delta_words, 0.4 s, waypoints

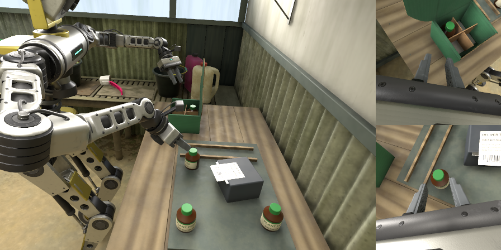R 7 456 633, 58 74 35, 52 0 -85, 44. L -29 429 1123, 46 74 -49, -72 0 -69, 29. Base. Camera 581, 3 52 85, 100 -5 0

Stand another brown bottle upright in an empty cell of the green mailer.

R right 9 down 12 away 6 tipaway 0 L right 0 B500500500
